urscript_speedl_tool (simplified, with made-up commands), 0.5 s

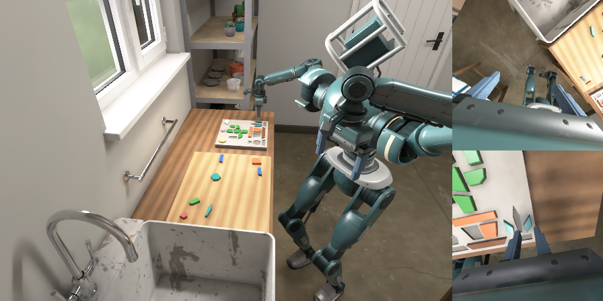R 180 801 1504, 1 100 1, 12 -1 99, 26. L 271 436 551, 0 100 0, -44 0 90, 110. Base. Camera 887, -2 58 81, 100 3 0

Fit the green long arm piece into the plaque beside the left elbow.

right: speedl(in_tool([0.000, 0.000, -0.019, 0.00, 0.00, 0.00]), a=5)
right: rq_move(194)
left: speedl(in_tool([0.000, 0.000, 0.000, 0.00, 0.00, 0.00]), a=5)
left: rq_move(0)
set_base([0.000, 0.000, 0.000])
